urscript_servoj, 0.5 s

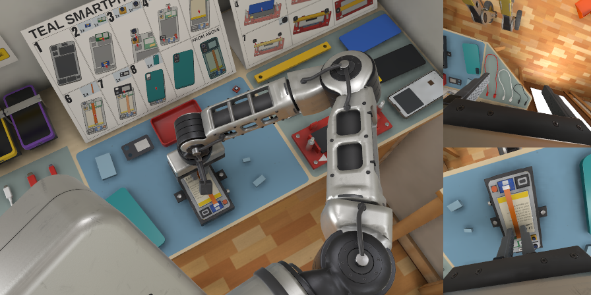R joints 86 44 -113 109 -102 67 -107, 391 -176 42, 0 0 -100, 7 100 0, 15. L joints -20 126 33 129 -58 76 -129, 319 248 288, 0 0 -100, 0 100 0, 110. Torso joints 436. Base. Camera 72 -38 981, 33 -21 -92, -54 -84 0
servoj([1.5076, 0.7613, -1.9741, 1.9094, -1.7739, 1.1700, -1.8715]) # right
rq_move(220) # right
servoj([-0.3467, 2.2024, 0.5750, 2.2429, -1.0118, 1.3223, -2.2506]) # left
rq_move(0) # left
set_torso([0.436])
set_base([0.000, 0.000, 0.0000])

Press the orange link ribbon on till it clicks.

servoj([1.5070, 0.7992, -1.9862, 2.0291, -1.8281, 1.1836, -1.7794]) # right
set_base([0.000, 0.000, -0.0001])
